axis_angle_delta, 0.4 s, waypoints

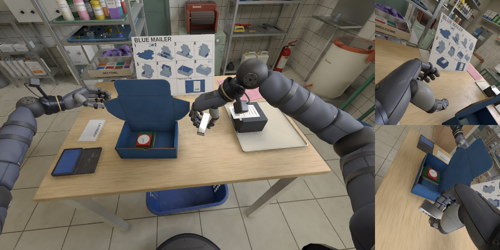R 480 -89 142, 0 0 -100, 30 95 0, 22, tips 16 27 124, 21 64 125, 4 63 125, -12 62 121, -27 59 109. L 653 295 135, -8 -94 -34, -100 9 0, 56, tips 15 -11 124, 21 -82 126, 4 -82 125, -13 -82 122, -27 -85 109. Base. Camera 129 -7 533, 67 -5 -74, -8 -100 0

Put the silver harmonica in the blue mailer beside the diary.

right position: 1.8 13.9 -3.1; rotation: 0.01 -0.01 1.00 13.3; gripper: 0.7; thumb: -0.1 1.7 -0.5; index: -0.1 -1.0 -0.3; middle: 0.0 -0.6 -0.2; ring: 0.0 -0.3 -0.1; little: 0.0 0.1 0.0
left position: 0.0 0.0 0.0; gripper: 5.6; thumb: 0.0 0.0 0.0; index: 0.0 0.0 0.0; middle: 0.0 0.0 0.0; ring: 0.0 0.0 0.0; little: 0.0 0.0 0.0
base: 0.0 0.0 0.0
